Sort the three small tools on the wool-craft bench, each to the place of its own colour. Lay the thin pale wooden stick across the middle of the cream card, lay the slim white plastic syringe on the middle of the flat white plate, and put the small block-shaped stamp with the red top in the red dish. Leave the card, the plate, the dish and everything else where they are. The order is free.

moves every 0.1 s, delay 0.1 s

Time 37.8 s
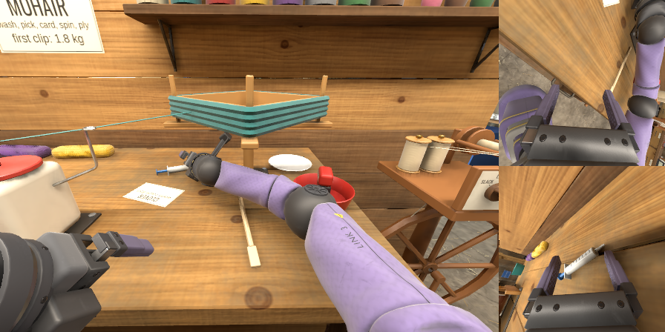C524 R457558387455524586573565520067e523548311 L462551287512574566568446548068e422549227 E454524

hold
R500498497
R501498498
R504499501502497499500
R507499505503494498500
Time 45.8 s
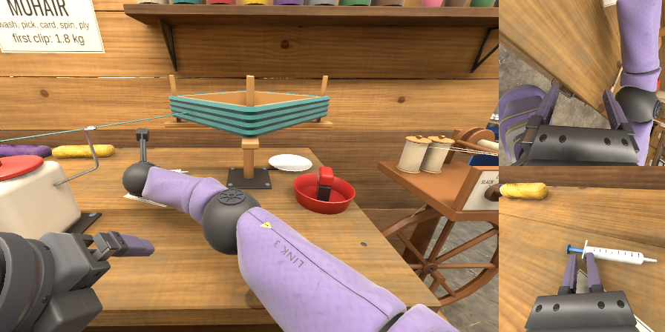C524 R428563373460538584590500543014e493543300 L462551288512574566568446549068e423549227 E454524

R503499497
hold
hold
R503499496500500500486
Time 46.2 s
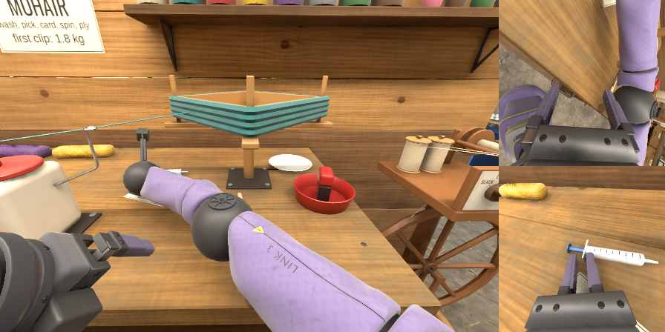C524 R428563374460538584590500543014e491544299 L462551288512574566568446548068e423549228 E454524

hold
hold
hold
hold
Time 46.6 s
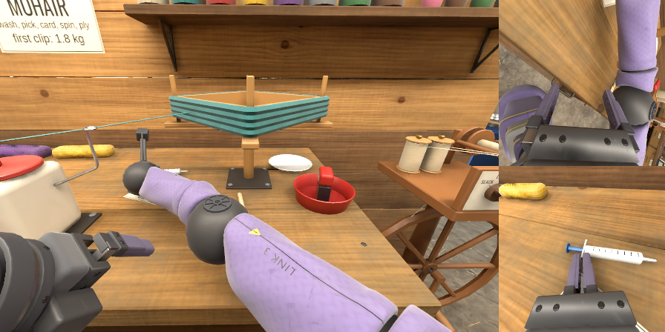C524 R427563374460538584590500543003e490544298 L462551288512574566568446548068e423549228 E454524

hold
hold
R505498495
R507498494
R507499494
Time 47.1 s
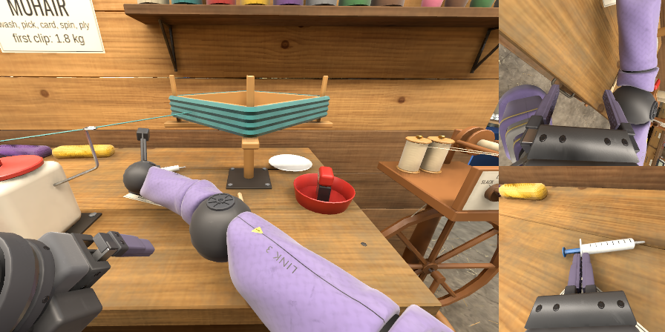C524 R428563374460538584590500543001e491544298 L462551288512574566568446548068e423549228 E454524

R507499494500501500500
R508499493500502500500
R511499493500503500500
R513499493500503500500
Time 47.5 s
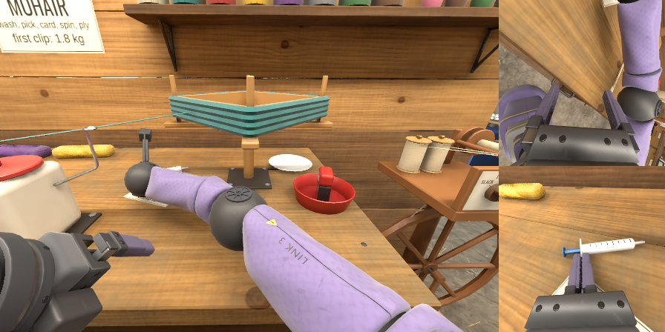C524 R430563373462538584591500541001e496543302 L462551288512574566568446548068e423549227 E454524

R513498492500504500500
R513498493500504500500
R511499494500504500500
R507499495
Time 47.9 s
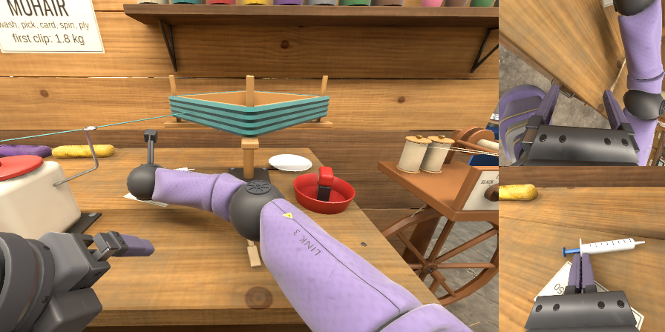C524 R435563371467538586593501536001e502543306 L462551288512574566568446548068e423549227 E454524

hold
hold
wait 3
R500499498
hold
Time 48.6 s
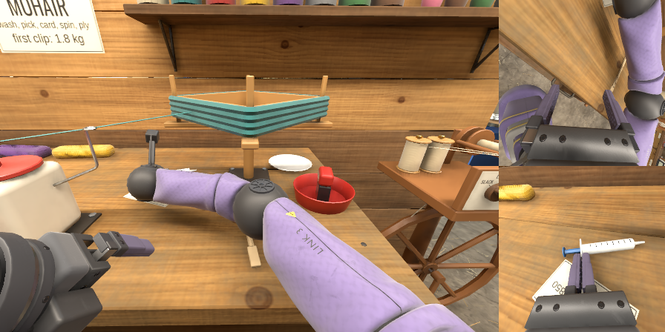C524 R436563371468538587594501534001e504543306 L462551288512574566568446549068e423549227 E454524

hold
hold
R505498496500503500500
R509497495500506500500
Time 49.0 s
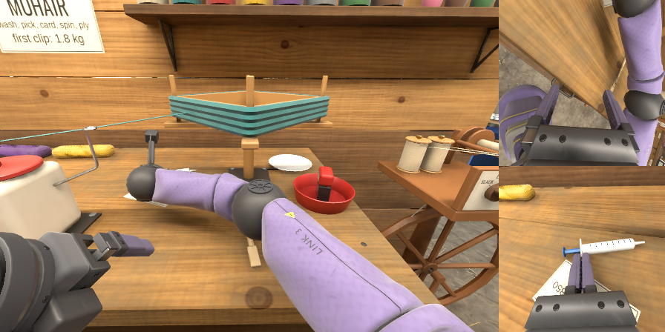C524 R436563371468538587594501535001e503543306 L462551288512574566568446548068e423549227 E454524

R512497494501508500500e497496499
R513498493500510499500
R513498492500511499500
R513498492500511500500
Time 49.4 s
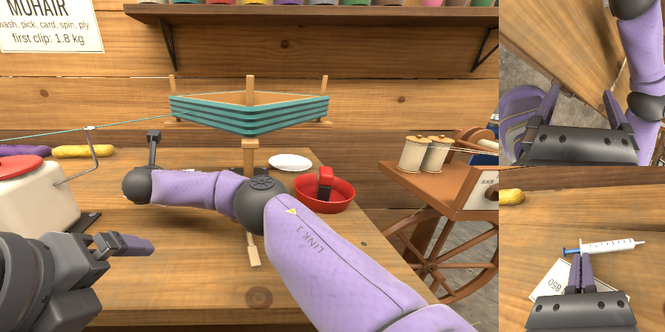C524 R440562369478538590597500523001e504541306 L462551288512574566568446549068e423549227 E454524

R512499493500511500500
R511500493500512500500
R510500493500512500500
R509499493500511500500
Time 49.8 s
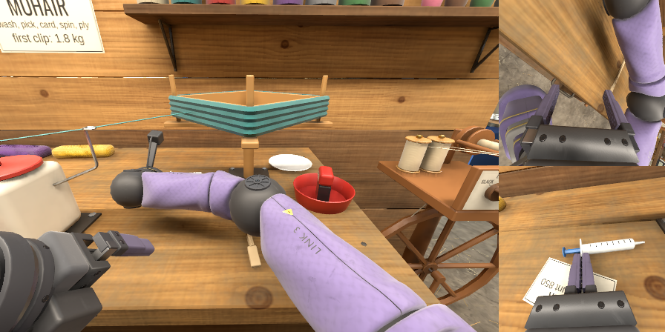C524 R445562367492538592600500509001e502541306 L462551288512574566568446548068e423549228 E454524

R509499493500511500500
R509500493500511500500
R508500493500511500500
R507500493500510500500
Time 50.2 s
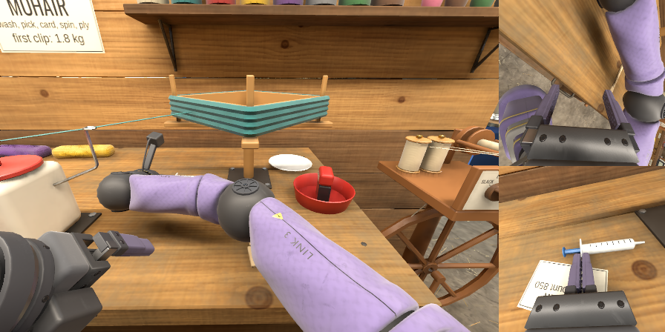C524 R449562364510538592599500489001e498541303 L462551288512574566568446549068e423549228 E454524

R506501494500508500500
R505501495500505500500
R503500496501503499500
hold
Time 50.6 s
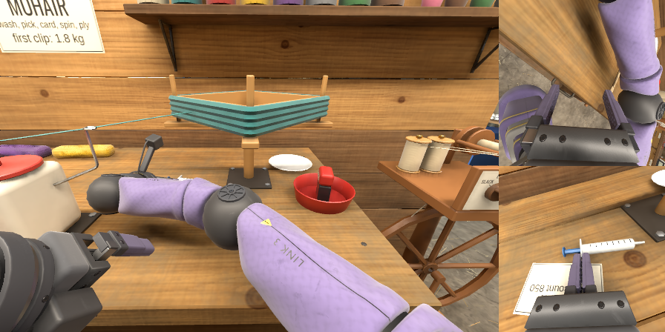C524 R451563363521538590597500477001e494542301 L462551288512574566568446549068e423549228 E454524

R502499497500500500500
hold
hold
hold
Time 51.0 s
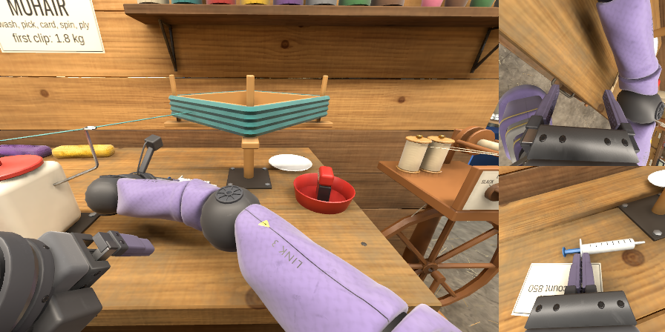C524 R451563363522538590597500476001e494542301 L462551288512574566568446548068e423549228 E454524

hold
R502499498
hold
hold
R502499498500500500514
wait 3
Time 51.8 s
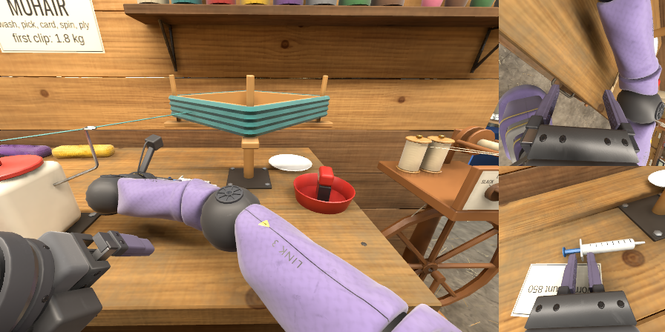C524 R451563363522538590597500476015e494542301 L462551288512574566568446548068e423549228 E454524

hold
R502498495
R501496493
R500495491
R500495490
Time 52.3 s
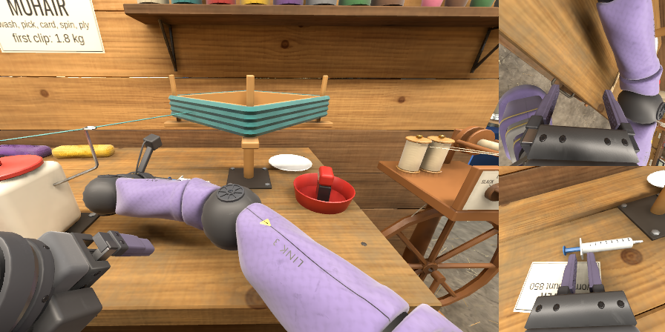C524 R451562361522538590597500476015e494542301 L462551288512574566568446548068e423549228 E454524

R500495491
R501496493
R501497496
hold
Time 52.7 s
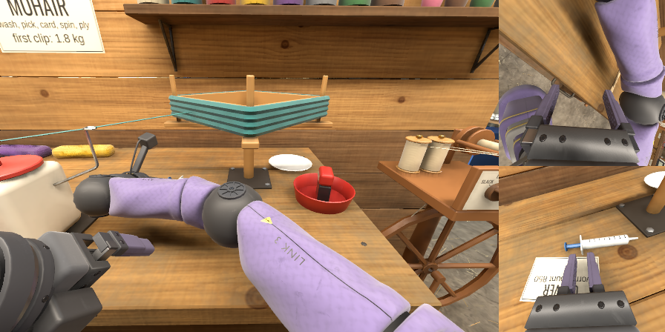C524 R450561359522538590597500476015e494541301 L462551288512574566568446548068e423549228 E454524

hold
hold
R502499498501499501500
R500497501503498503500
R497494506506496506500
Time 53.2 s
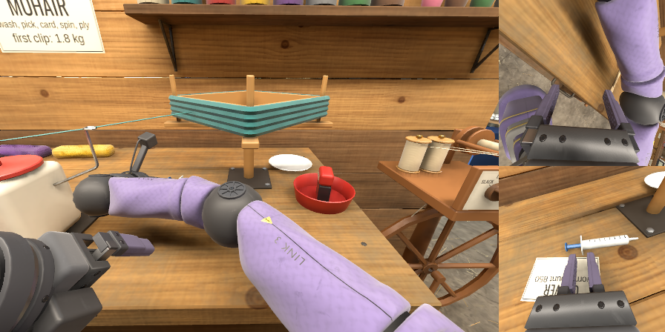C524 R450561359522537590597501476015e495541301 L462551288512574566568446548068e423549228 E454524

R494489511510493509500
R490484514514489513500
R487478514517484517500e515509509
R485472511520479520500e520512511
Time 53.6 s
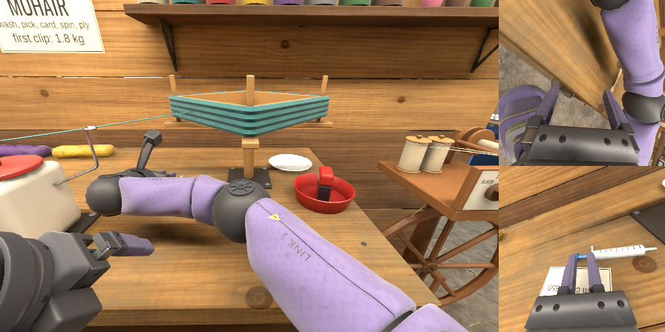C524 R447556364507526596598517488015e498541303 L462551288512574566568446548068e423549228 E454524

R483467505521475522500e522510511
R483462495522470522500e525509511
R484460483522465519500e530510510
R488461469521461515500e535510508
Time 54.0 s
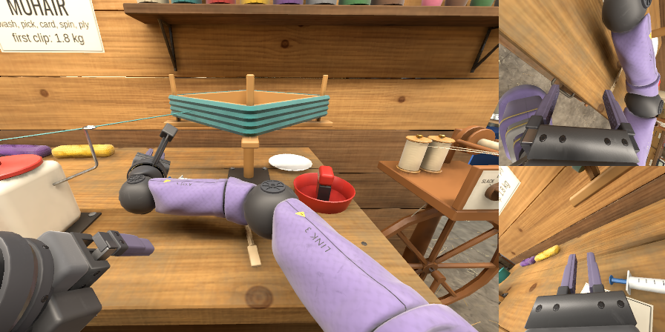C524 R440545367474497597588541525015e509544309 L462551287512574566568446548068e423549228 E454524

R493467456519459509500
R498476445518459502500
R504490439517461494500
R511505438516466486500
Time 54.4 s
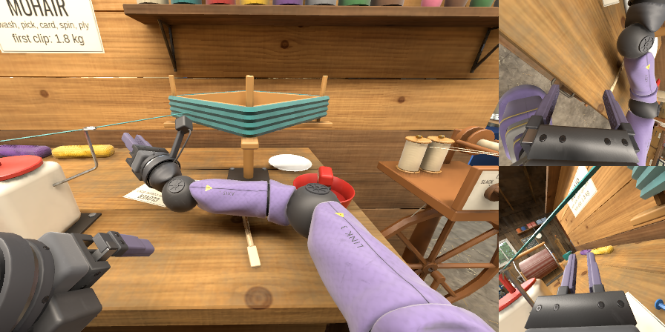C524 R435529350425462555542537583015e526548312 L462551288512574566569446548068e422549227 E454524

R517518443515472479500
R521528452514480474500
R524534464513488471500
R527535475512495472500e528495492
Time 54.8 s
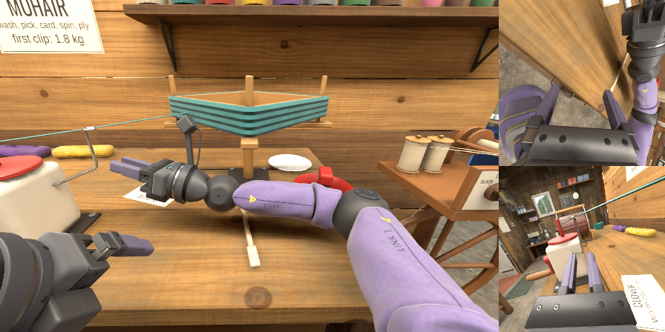C524 R442537327402482512510510599015e544548310 L462551288512574566569446548068e422549227 E454524

R528533486512502474500e523497491
R528528495511507477500e519497491
R526521501509509481500
R523515504508509486500
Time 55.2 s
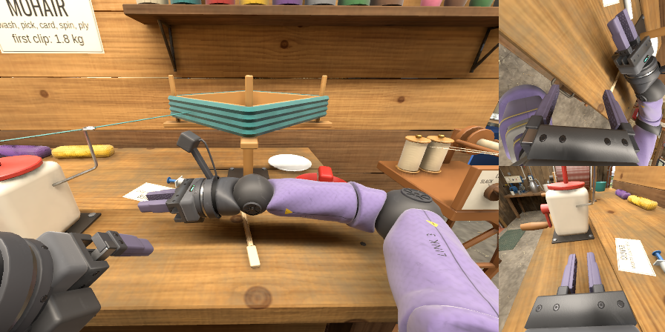C524 R453550321402515511510491599015e556546305 L462551288512574566569446548068e422549227 E454524

R518510504506508490500
R512505503504506494500
R505501501502503497500
hold
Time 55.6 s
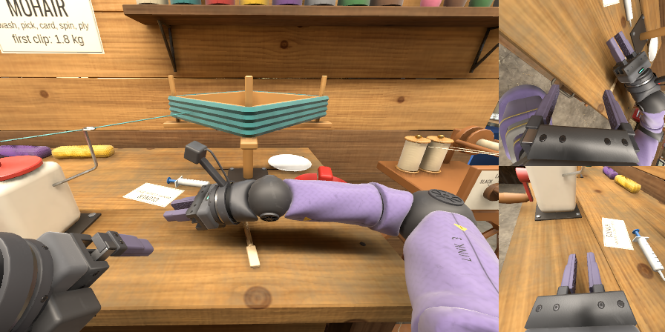C524 R463556324409532526520478595015e561544302 L462551288512574566569446548068e422549227 E454524

R500499498
hold
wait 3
R499500498
hold
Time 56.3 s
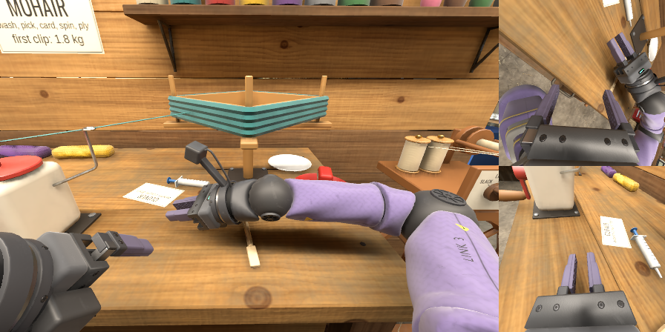C524 R463556324410533527520478595015e561544302 L462551288512574566568446548068e422549227 E454524

R499499498
hold
hold
R503502503498502499539
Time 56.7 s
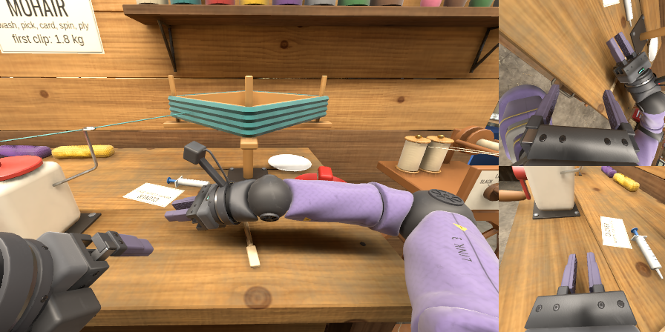C524 R463556324410533527520478595015e561544302 L462551288512574566568446549068e422549227 E454524

R505504508495505497500
R506505510494507497500
R506505511494507497500
R507505511494507497500
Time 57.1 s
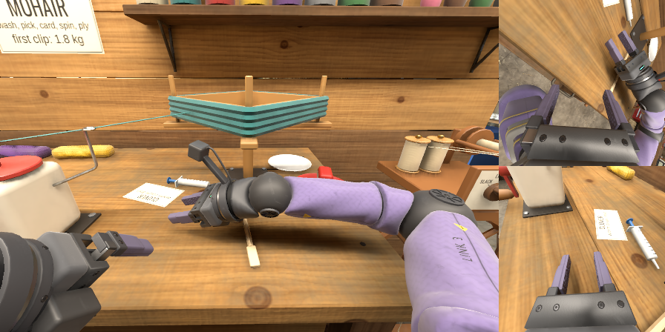C524 R465558328413538531527484595043e561544302 L462551288512574566568446548068e422549227 E454524

R507505510493507497500
R507505510493507496500
R507505512494507496500
R510505517494507497500
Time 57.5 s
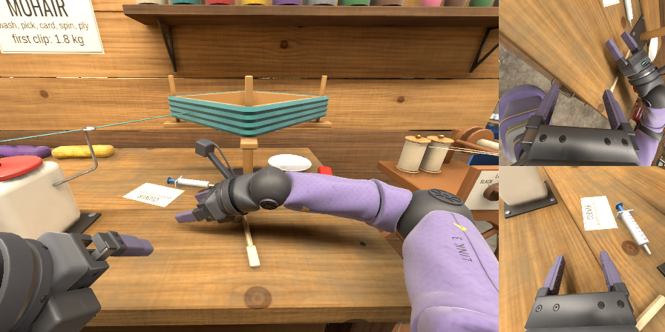C524 R468561334419547536536492593054e561544302 L462551288512574566568446548068e422549227 E454524

R513504522494507497500
R514503525494506497500
R512502524495505498500
R509501523498503499500
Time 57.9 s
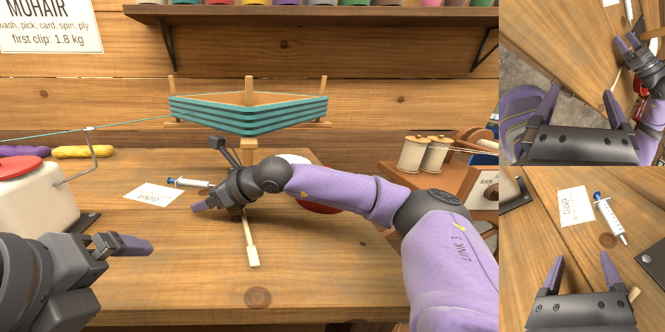C524 R472563343424553538544498590054e560544303 L462551288512574566568446548068e422549227 E454524

R506501522
R502500522
R498499521
R495499517
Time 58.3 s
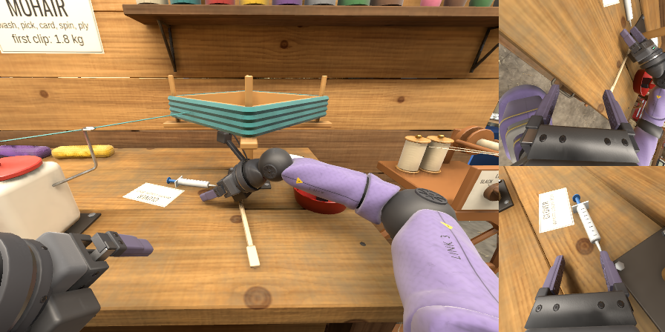C524 R475564355425554539546500589054e557545304 L461551288512574566568446549068e422549227 E454524

R494499512
R496499505
hold
hold
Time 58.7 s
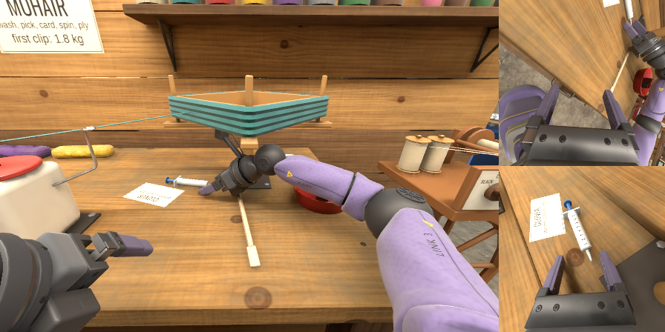C524 R473564360425554539546500589054e553546306 L462551288512574566568446549068e422549227 E454524

R495499502500499500500
R488500506
R486501507500499500500
R487501507
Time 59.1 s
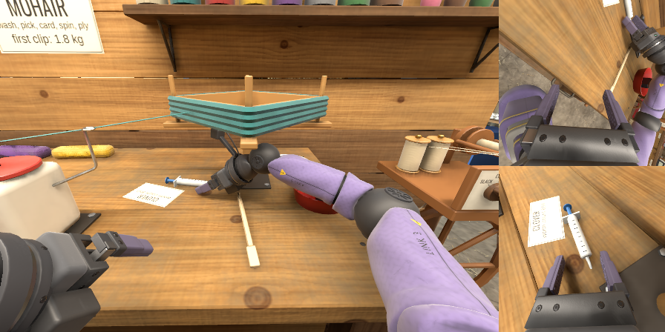C524 R470564362425555538545500589054e549547308 L461551288512574566568446549068e422549227 E454524

R490500505
R492499503
R495499501
hold
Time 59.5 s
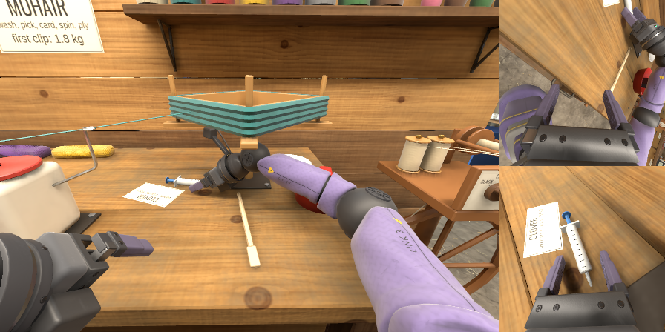C524 R465565365425554537544500590054e544548310 L462551287512574566568446549068e422549227 E454524

R500499499
R500499498500499500461
hold
hold
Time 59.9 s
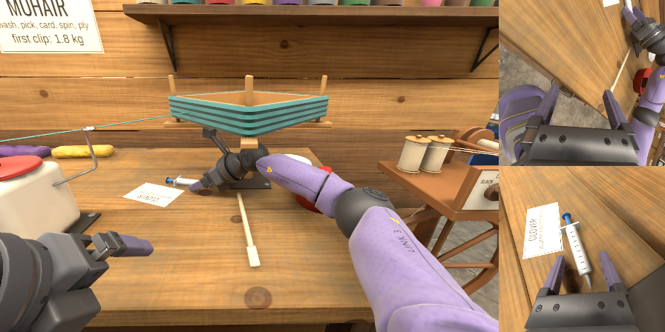C524 R465565365425554537544500590046e543548310 L462551288512574566569446548068e422549227 E454524

hold
hold
R500499498501501500495
hold
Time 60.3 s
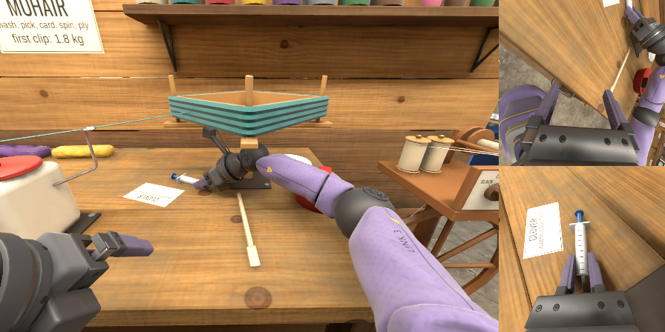C524 R465565365425554537544500590018e543548310 L462551288512574566568446548068e422549227 E454524

R500499498500500500500
hold
hold
R506497495500500500506
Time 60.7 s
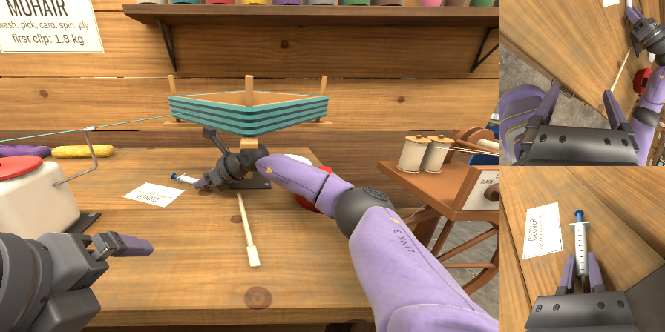C524 R465565365425554537544500590018e543548310 L462551288512574566568446549068e422549227 E454524

R510494492500500501500
R508492489500500503500
R502493487500500505500
R498494485501499505500
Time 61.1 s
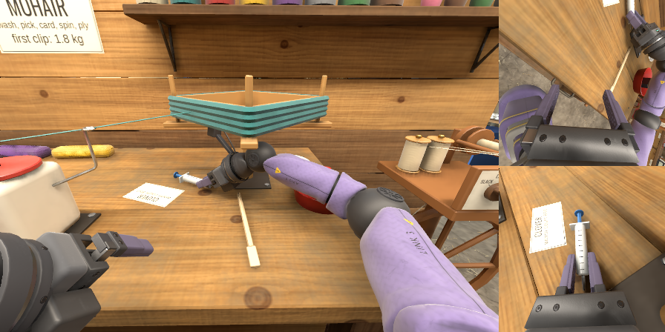C524 R468563362423552537544501590018e547547309 L462551288512574566569446548068e422549227 E454524

R496496484501499505500
R495497484500499505500
R494498483500499504500
R494499483500499504500
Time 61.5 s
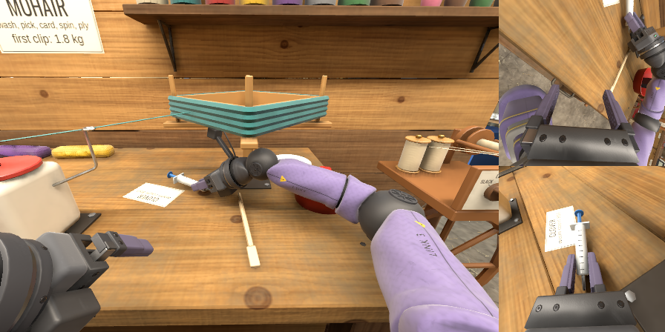C524 R466561356419546537543504590018e551547307 L462551288512574566568446548068e422549227 E454524

R494499483500499504500
R495499483500499503500
R495498483501499502500
R495497482501498502500
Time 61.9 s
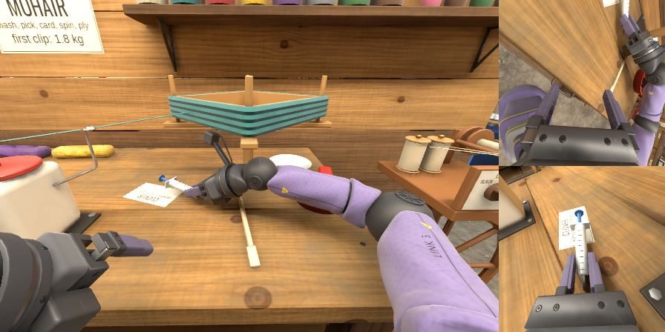C524 R463561349416542536542506591018e553548306 L462551288512574566568446549068e422549227 E454524

R495496480500498502500
R495495477500498502500
R495493474
R497490467500498501500
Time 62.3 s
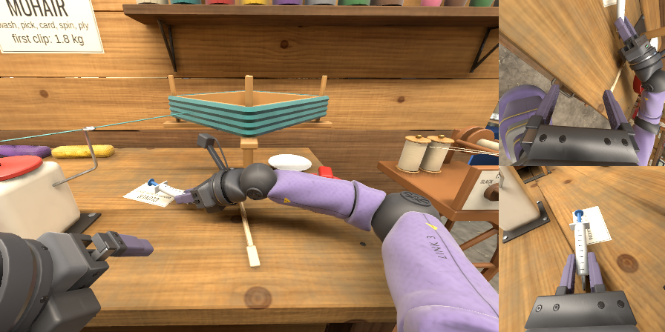C524 R461560340414539534539507592018e555547306 L462551288512574566568446548068e422549227 E454524

R501486460500497500500
R509480458499498498500
R517475460498499496500
R525474468497499495500
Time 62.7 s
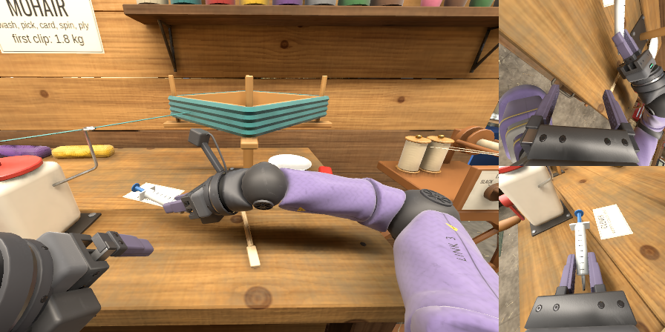C524 R462554326414540532538507592018e558545304 L462551288512574566568446548068e422549227 E454524

R531474477496500494500
R535475485496501494500
R539477491497502495500
R544482498497505496500e524495476
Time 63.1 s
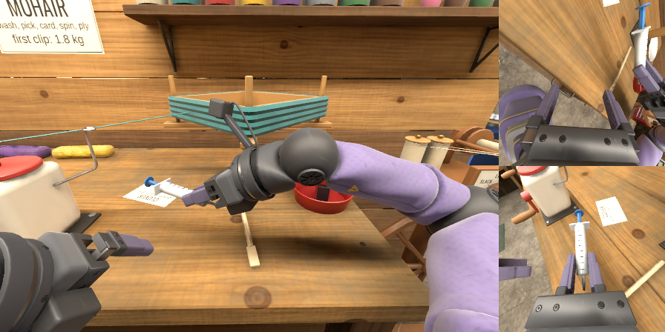C524 R478542315418549531539509592018e567540298 L462551288512574566569446548068e422549227 E454524

R547487504497507497500e525500472
R547492514497508498500e521501472
R546496523496510499500e517503475
R543499529496510500500
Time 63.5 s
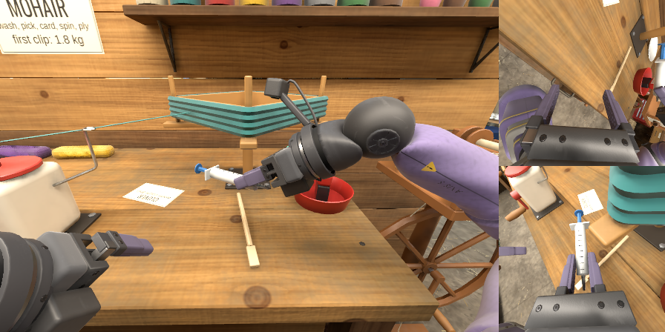C524 R498537320424554537550511586018e578539285 L461551288512574566569446548068e422549228 E454524

R540499534496510500500
R538498536496510501500
R536499537497510502500
R536499539497511503500
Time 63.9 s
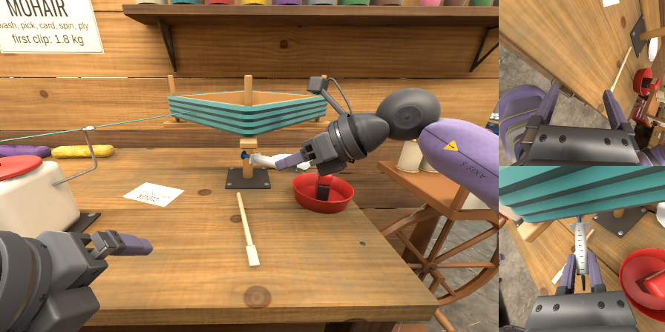C524 R515537335429555544561518577018e582539279 L461551288512574566568446548068e422549228 E454524

R536499539497511503500
R535501539498511503500
R533502540499511504500e492502514
R531504540499510504500e489504518
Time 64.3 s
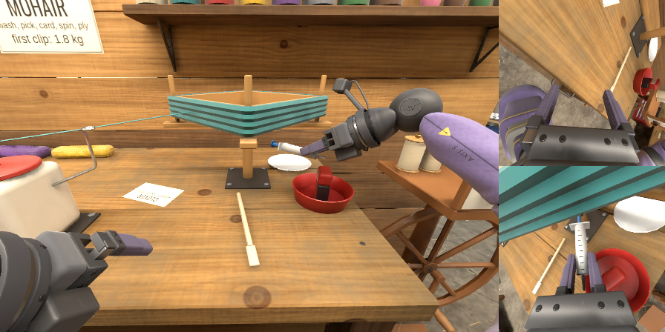C524 R530538352434554552572524565018e580539281 L461551288512574566568446548068e422549227 E454524

R528508538499510504500
R524513538500510504500
R519517538500510504500
R510523539499510504500
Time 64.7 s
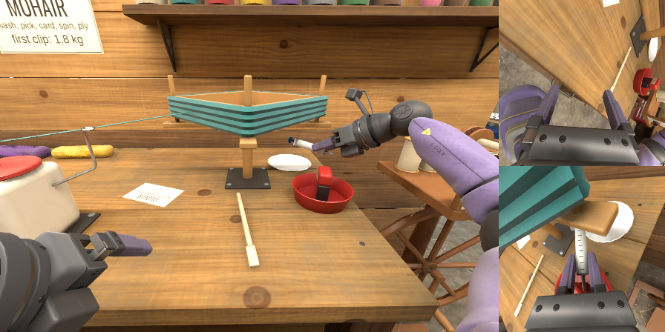C524 R541543370439551560578530554018e576540288 L461551288512574566568446548068e421549227 E454524

R502526539499509503500
R493524533499507501500
R487520526
R486514519500503499500
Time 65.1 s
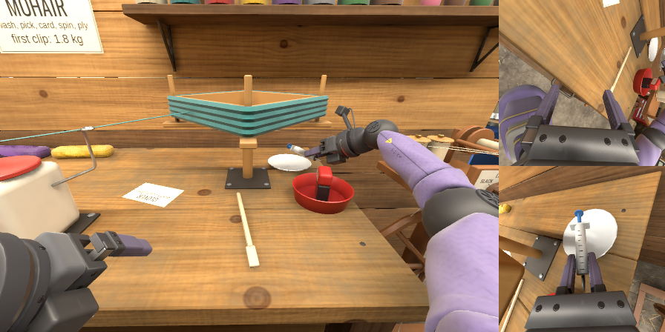C524 R541552384443550565582534545018e566541298 L461551288512574566568446549068e421549227 E454524

R488510512
R494504505500501500500
R498500499
hold
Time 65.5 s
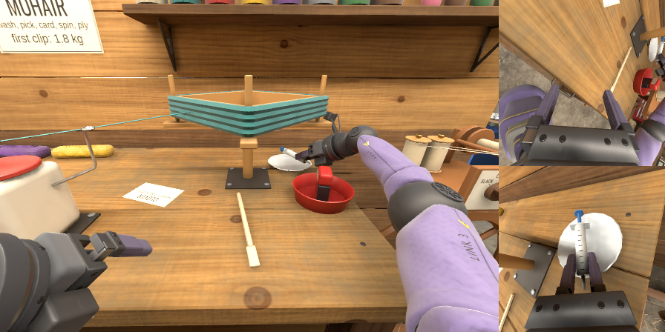C524 R537557391445551566584534543018e558542303 L461551287512574566568446549068e422549227 E454524

R500499497
hold
hold
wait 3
R499498496
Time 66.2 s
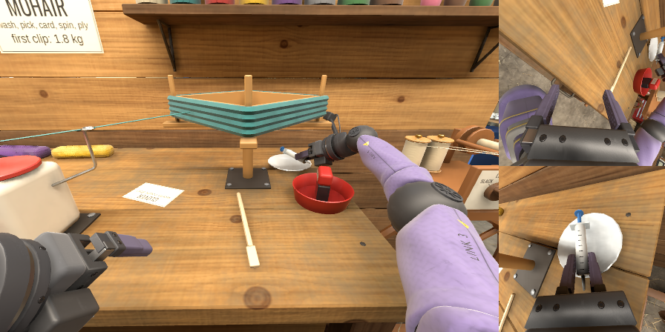C524 R537557391445551566584534543018e558542303 L461551287512574566568446548068e422549227 E454524

hold
R500499497
hold
hold
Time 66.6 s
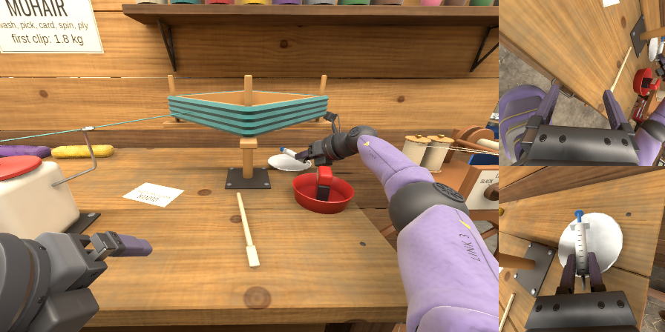C524 R537557391445551566584534543018e559542303 L461551287512574566568446548068e422549227 E454524

R498500499
R496502501
R495503502
R495503502
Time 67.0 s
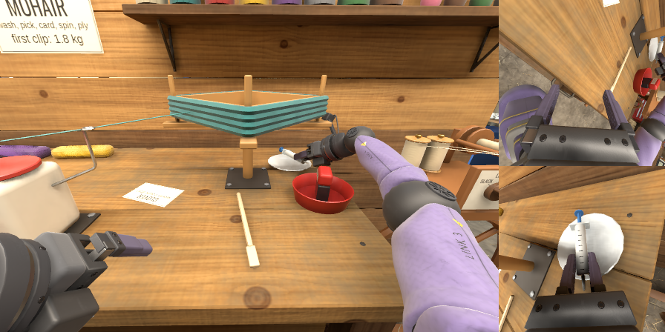C524 R535558392445551566584534543018e557542304 L461551287512574566568446548068e422549227 E454524

R495502501
R496501500
R497501499
hold
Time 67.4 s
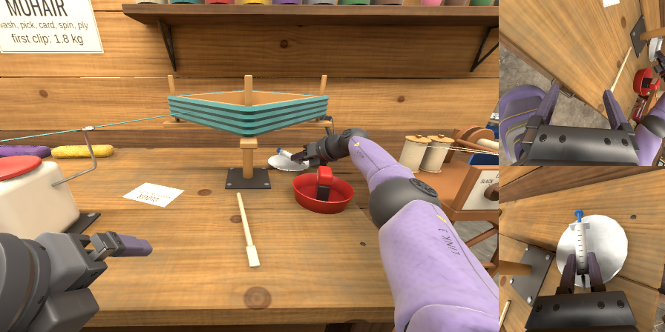C524 R534560394445551566584534543018e553542306 L461551287512574566568446549068e422549227 E454524

R499499497
hold
hold
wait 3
R499499495
